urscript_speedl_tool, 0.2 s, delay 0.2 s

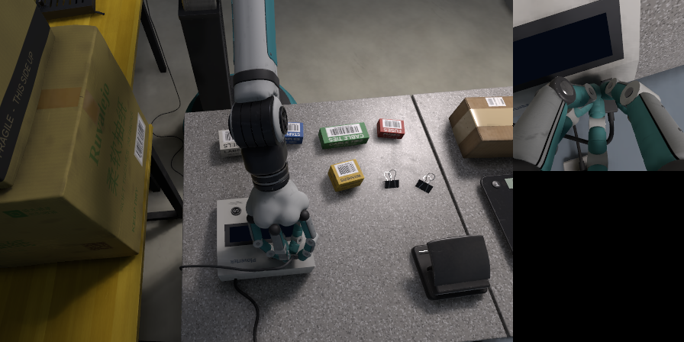R 47 598 153, 20 83 -53, 42 -56 -71, 12, tips 0 -8 144, 10 -1 147, 17 19 149, -6 6 149, -13 -4 145. Camera 683, -1 88 47, 100 1 0

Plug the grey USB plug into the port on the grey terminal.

speedl(in_tool([-0.001, -0.001, 0.002, 0.00, 0.00, 0.00]), a=5)
rq_move(254)
set_thumb([0.000, 0.000, 0.000])
set_index([0.000, 0.000, 0.000])
set_middle([0.000, 0.000, 0.000])
set_ring([0.000, 0.000, 0.000])
set_little([0.000, 0.000, 0.000])
